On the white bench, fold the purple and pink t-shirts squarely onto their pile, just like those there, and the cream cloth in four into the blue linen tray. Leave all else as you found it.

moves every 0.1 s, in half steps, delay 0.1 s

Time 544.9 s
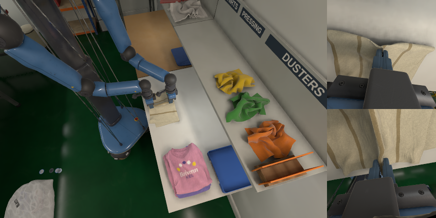C559 R468740398508600499524497403011e388663383 L503739407501600497524497403002e436667452

hold
hold
hold
hold
R500504500 L500502500
R500512498502500500500 L499506498502500500500
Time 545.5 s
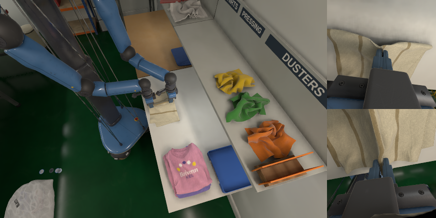C559 R468739398508600498524496403011e387663383 L503738407501600497524497403002e436667452

R500520498503498503500 L499510498
R501522496 L498512500501500502500
R501522496502500500500 L498512500503500503500
R500520498502500500500 L500510500
R499516498501500502500 L498508500
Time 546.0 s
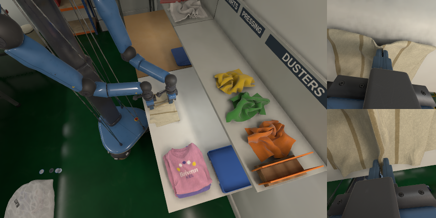C559 R468744398506600500525499403011e389662382 L502741407500600499524499403002e437667451

R498512500 L498506500
hold
R500500500 L500500500502500500500
hold
hold
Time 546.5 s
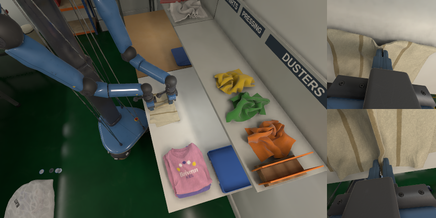C559 R468746397505600501525500403011e391662382 L502742406500600499524500403002e438666450

R500500500502500500510
hold
hold
hold
hold
